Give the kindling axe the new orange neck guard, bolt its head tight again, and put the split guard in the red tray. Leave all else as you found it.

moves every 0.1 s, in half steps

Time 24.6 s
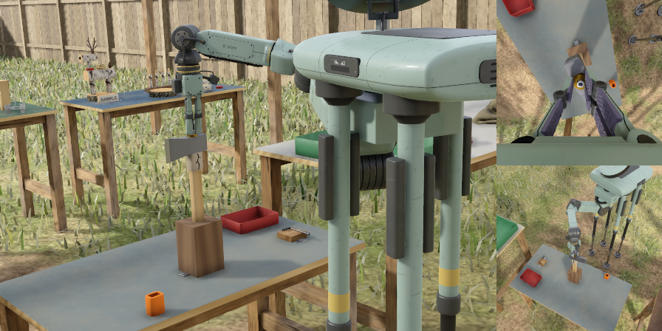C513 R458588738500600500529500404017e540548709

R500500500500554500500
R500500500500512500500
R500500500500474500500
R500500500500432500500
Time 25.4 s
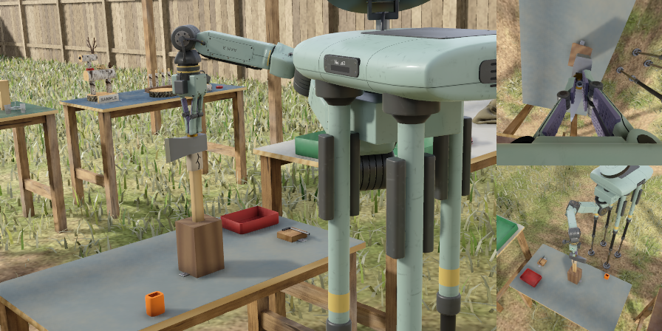C513 R457588737500600500588500453010e540551710

R499500498501382502500
R499500498500380500500
R500500500500382500500
R500500500502382499500
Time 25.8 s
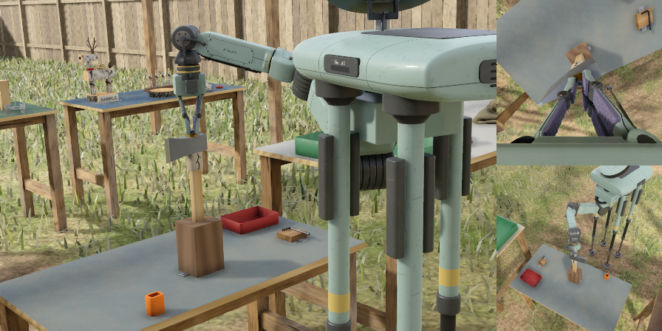C513 R457588737500600500597500524010e540554712

R500500500500382500500
R499500498500380500500
R499500498500380500500
R502500499500382500500
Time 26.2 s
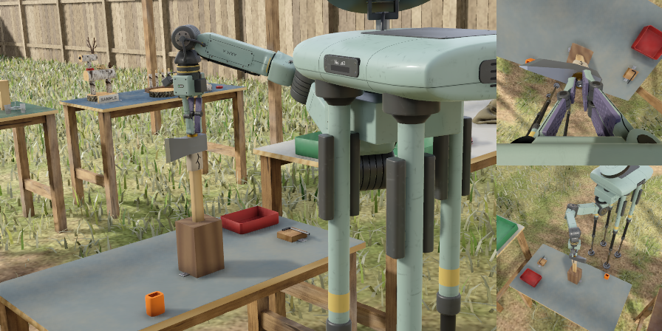C513 R457588737500600500537500593010e539557713

R502500499500382500500
R500500500500382500500
R500500500500382500500
R500500500500384500500
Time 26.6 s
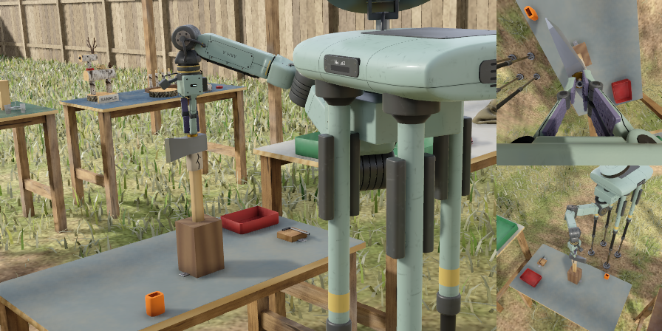C513 R458588737500600500456500590010e538560714

R500500500500384500500
R500500500500382500500
R501500502500380500500
R501500502500382500500e504496499
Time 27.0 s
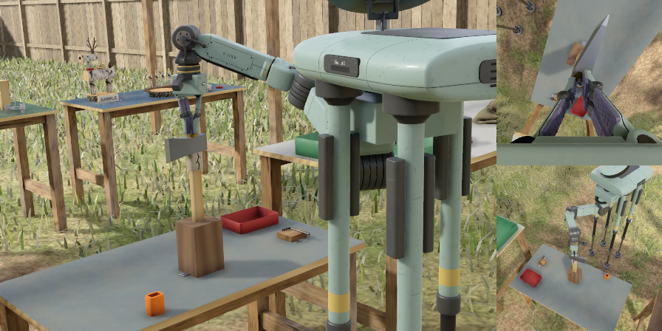C513 R458588737500600500404500529010e538562715

R501500502500380500500
R501500502500382500500
R501500502500380500500
R500500500502380499500
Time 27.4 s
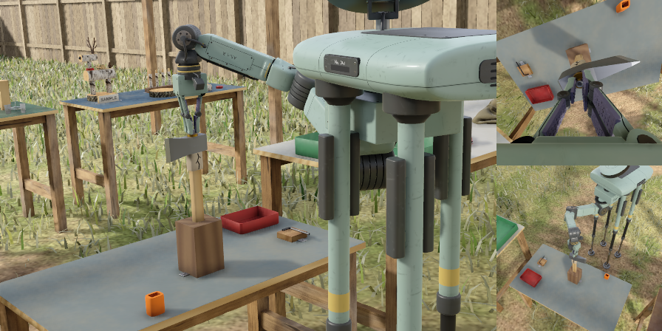C513 R458588737500600500414500448010e538562715

R500500500502386499500
R500500500500414500500
R500500500500442500500
R500500500500472500500
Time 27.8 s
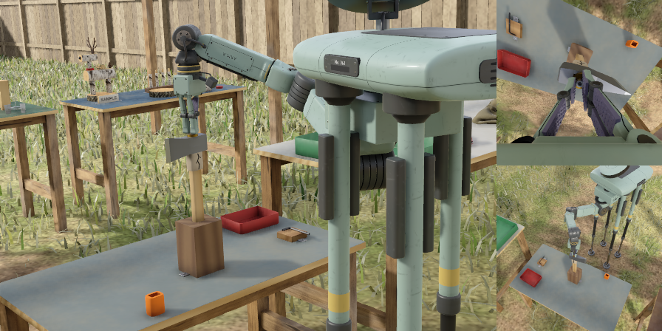C513 R458588737500600500452500413010e537563715

hold
hold
R500500500500516500510
R500500500500536500500
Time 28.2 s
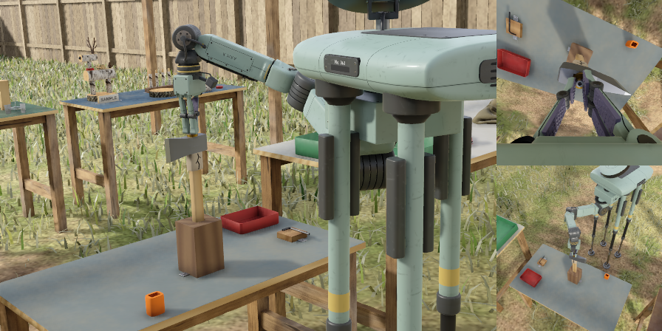C513 R458588737500600500449500414014e537563715

R500500500500570500500
R500500500500598500500
R500498500500614500500
R500498500500618500500
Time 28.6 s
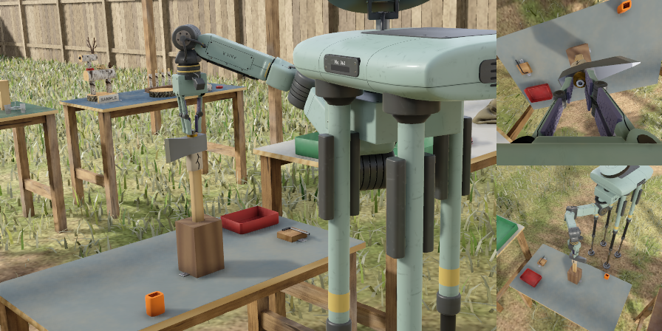C513 R458588737500600500410500456020e538562715

R500500500500620500500
R500502500500616500500
R501500498500618500500
R499500498500620500500
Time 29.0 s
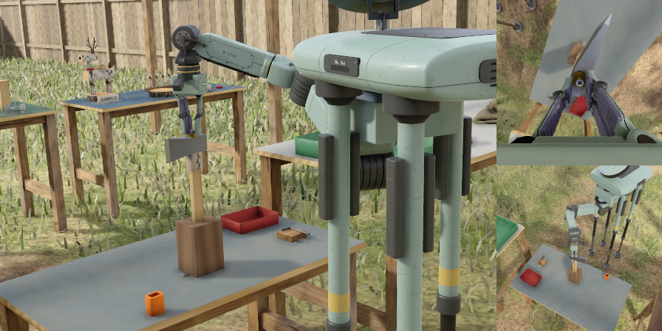C513 R458588737501600500407500536020e538559714

R499500498500620500500
R498500501500616500500
R500498500501616502500
R500500500501618502500
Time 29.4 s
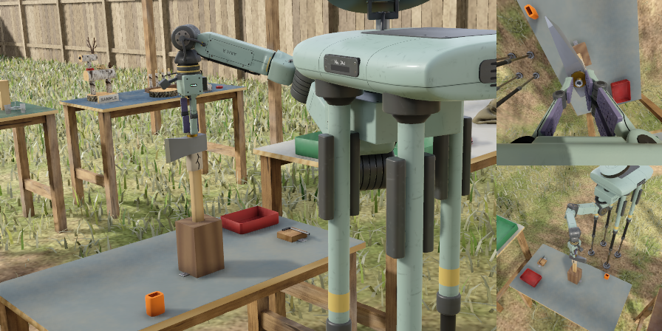C513 R458588737500600500475500597020e539557713

R500500500498620501500
R498500501498618501500
R498500501500616500500
R500500500500618500500
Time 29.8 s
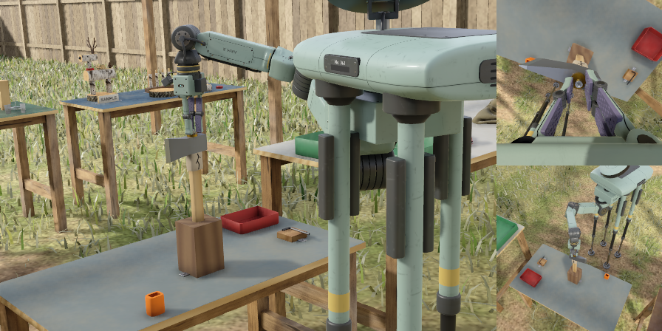C513 R457588737500600500554500584020e540554712

R500500500500620500500
R501500502500618500500
R498500501500616500500
R500498500500620500500e501490496
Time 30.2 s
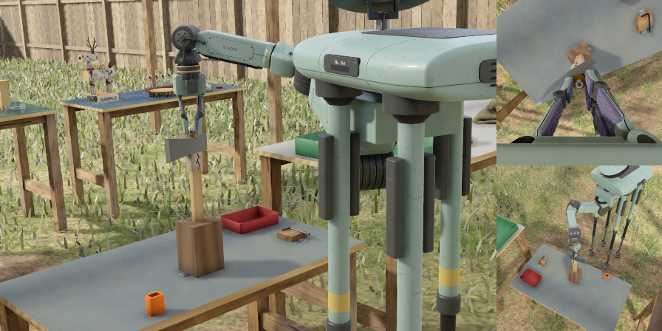C513 R457588737500600500599500517020e540550710

R500500500500620500500e501504502
R501500502500618500500
R501502502500616500500e500502500
R501500502500618500500e501504502
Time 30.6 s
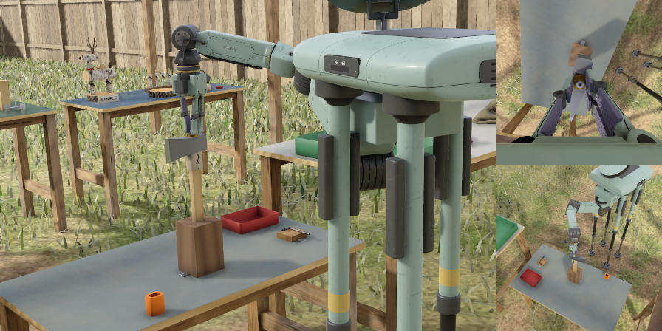C513 R457588737500600500579500438020e540550710

R500500500500618500500
R501500502500616500480
R500500500500588500500
R500498500500554500500
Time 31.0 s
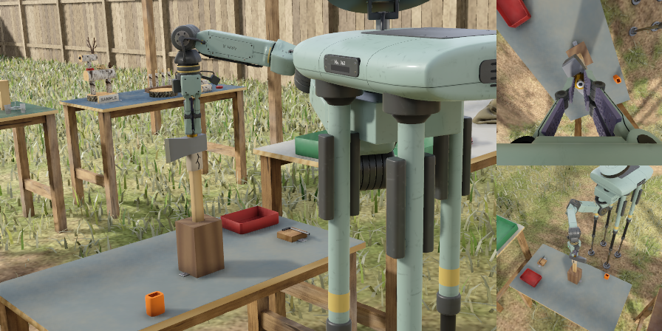C513 R458588738500600500520500402012e540549709

R500500500500510500500
R500500500500474500500
R500500500500432500500
R500500500500402500500
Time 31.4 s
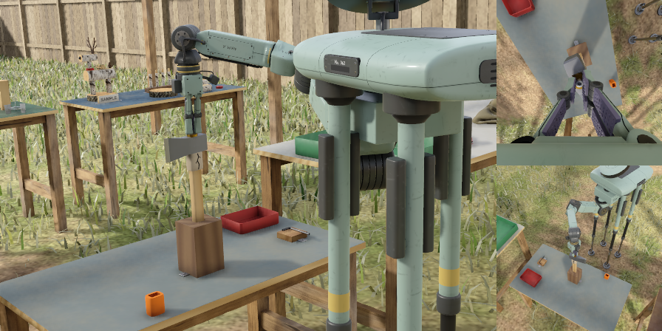C513 R457588738500600500545500411010e540549709

R500500500500386500500
R500500500500382500500
R500500500500380500500
R499500498500380500500
